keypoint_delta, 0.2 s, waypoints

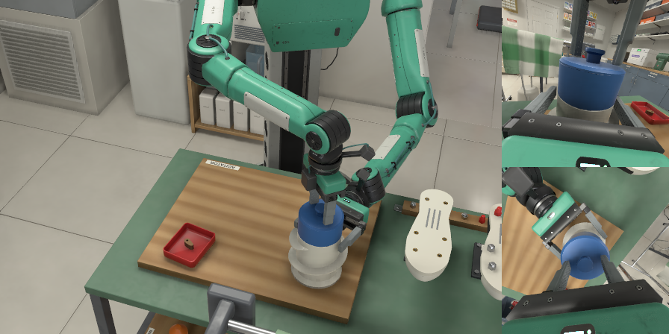R 148 963 1003, 1 100 0, 35 -1 -94, 60. L 151 1044 1006, -63 1 -77, -77 0 63, 110. Base. Camera 1184, 0 64 77, 100 1 0

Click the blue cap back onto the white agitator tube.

R500484500 L509497510500499499500499499 B500500500
